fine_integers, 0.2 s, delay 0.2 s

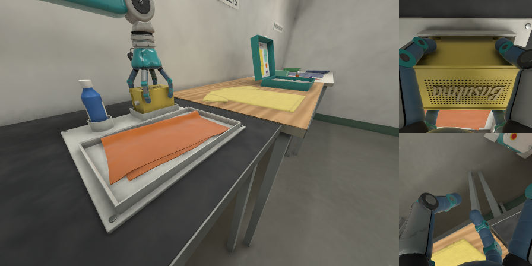R 391 -331 183, -1 0 -100, 37 93 0, 19, tips 0 -16 123, 96 0 109, 0 16 123, -95 0 110. L 565 254 67, 0 -1 -100, 96 27 0, 94, tips 0 54 123, 53 0 123, 0 -54 123, -55 0 123. Base. Head 12 29. Camera 168 18 164, 86 18 -48, 20 -98 0
39099,-33065,18279,-5909,-30779,-11,1927,0,-1642,12298,9586,0,10884,0,1625,12286,-9477,0,10989,56515,25423,6700,18980,24964,-96,9426,0,5389,12315,5302,0,12284,0,-5377,12321,-5451,0,12313,0,0,0,2016,4983

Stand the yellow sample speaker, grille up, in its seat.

39104,-33062,18276,-5910,-30779,-11,1962,0,-1622,12350,9601,0,10870,0,1680,12322,-9685,0,10784,56509,25438,6656,18982,24956,-68,11056,0,6271,12317,6185,0,12290,0,-6143,12319,-6222,0,12314,8,0,1,2009,4982
